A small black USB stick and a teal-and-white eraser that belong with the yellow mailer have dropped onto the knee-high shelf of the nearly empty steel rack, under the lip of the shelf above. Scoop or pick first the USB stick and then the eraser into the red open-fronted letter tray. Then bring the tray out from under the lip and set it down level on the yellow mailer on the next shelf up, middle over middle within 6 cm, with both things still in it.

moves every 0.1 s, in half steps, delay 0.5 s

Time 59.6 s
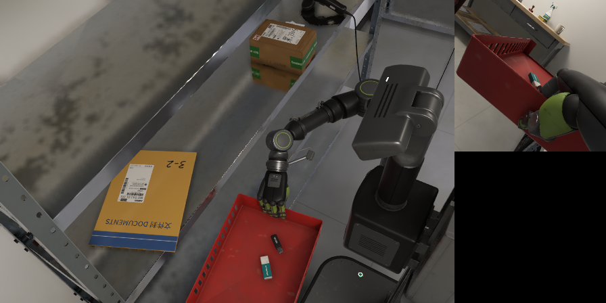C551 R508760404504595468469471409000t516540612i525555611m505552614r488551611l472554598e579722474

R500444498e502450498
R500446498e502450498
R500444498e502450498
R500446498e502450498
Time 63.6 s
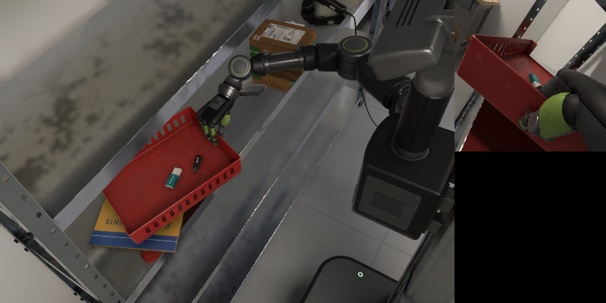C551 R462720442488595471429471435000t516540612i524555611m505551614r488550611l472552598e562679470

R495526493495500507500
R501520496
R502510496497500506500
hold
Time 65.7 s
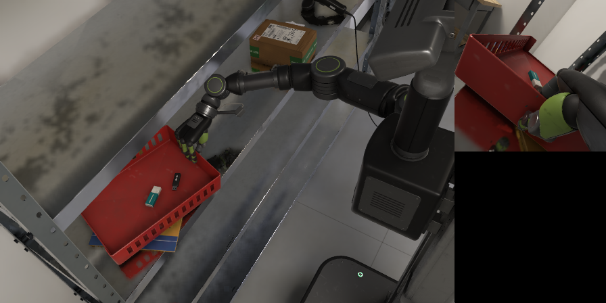C551 R448728435486594469434468432000t516539612i524554611m505551614r488551611l472552598e544684459

hold
hold
R501498496500500502500t502517494i498490496m500495497r500499500l501500500
Rt500499500i500499500m500499500r500499500l500501500
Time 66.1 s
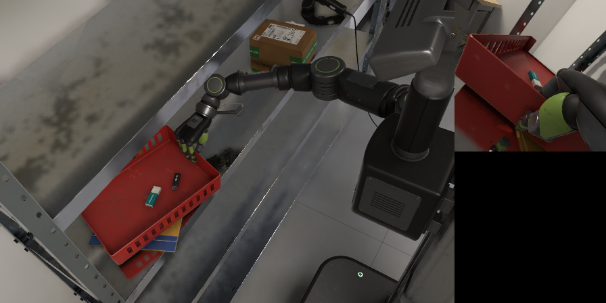C551 R448728435486594469434468432000t516539612i524554611m505551614r488551611l472552598e544684458

Ri501501500m500501500r500501500
Rt500499499i501501500m500502500r500498498l500502500
Rt500499499i500502501m500503500r500500499
R502500500500500500500t500499499m500503500r500504500l500503501
R502500500t500494500i500509502m500510500r500517500l499511502
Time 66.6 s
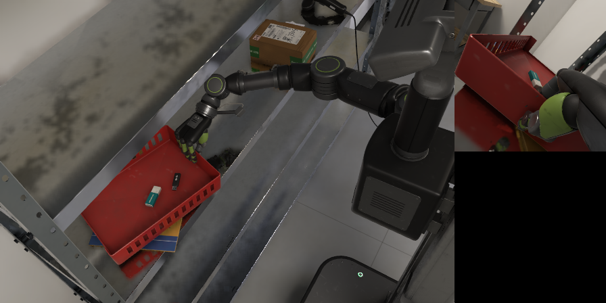C551 R448728435486594469434468432000t516539612i524554611m505551614r488551611l472552598e544684458

Rt500488500i500514502m500519502r500526499l500514501
Rt500485501i500518502m501519501r500528499l500519500
Rt500490501i500514501m501512500r500513500l501513499
Rt500497501m501508499r501506501l500511499
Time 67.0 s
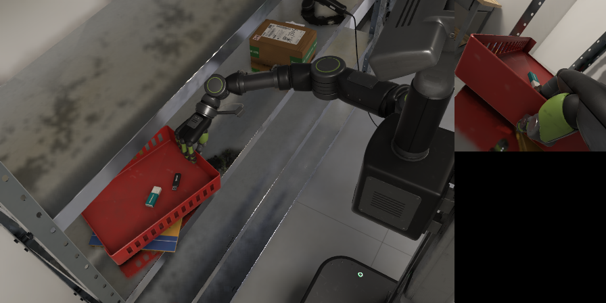C551 R448728434486594469434468432003t516535612i524556611m505553614r488549610l472554598e544684458

Rl500506499
hold
hold
R500490498
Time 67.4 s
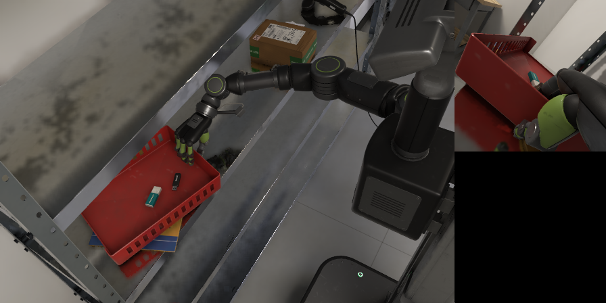C551 R448728435486594469434468432029t516525613i524570614m505570615r488572611l471569599e544684458

R500474498
R500454498
R501440496
R504430499500502500500
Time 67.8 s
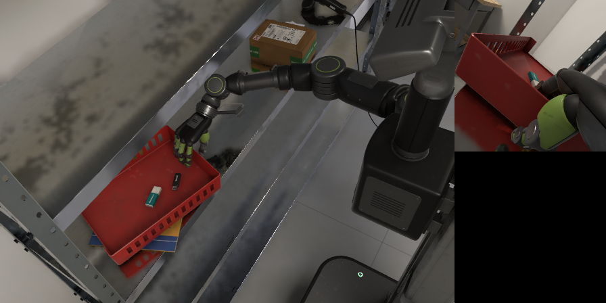C551 R448728435486594469434468432040t516522614i524578614m506578614r489578612l472579598e544684458

R511426505500504500500
R526428521500510500500
R546436538500516500500
R556444551500522500500
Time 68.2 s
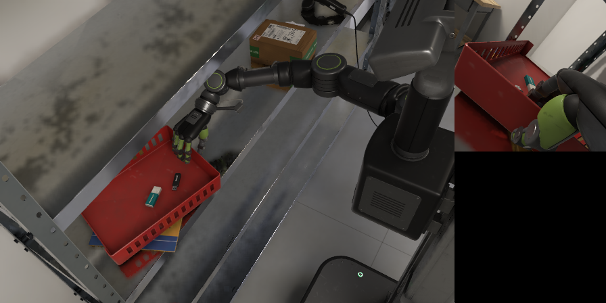C551 R448723435486594469434468432040t516522614i524578614m506578614r489578612l472580598e544682459

R558454552500522500500e582484539
R547466542500518500500
R533474528500514500500
R520482517500508500500
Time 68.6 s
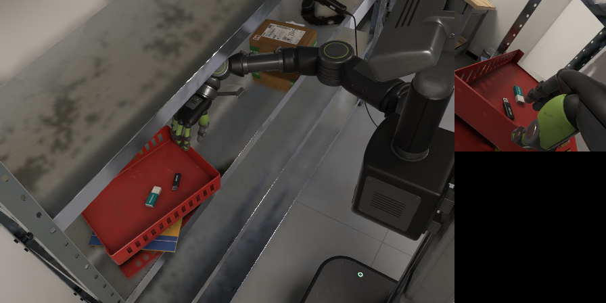C551 R451710437484594470431468435040t516522614i524578614m506578614r489578612l472580598e548675462

R509492505
hold
hold
hold
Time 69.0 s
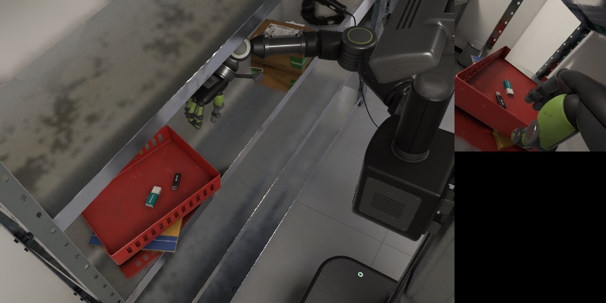C551 R461702447480594473423467445040t516522614i524578614m506578614r489578612l472580598e562672470

hold
hold
hold
hold
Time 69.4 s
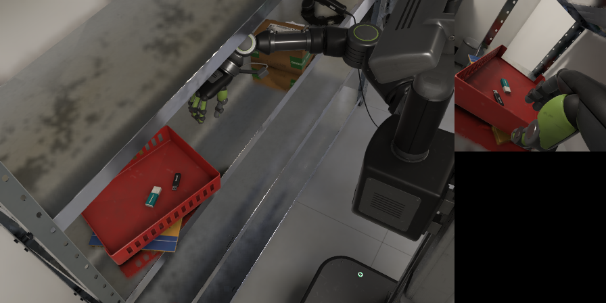C551 R462700449479594473422467447040t516522614i524578614m506578614r489578612l472580598e566670471

hold
hold
hold
hold
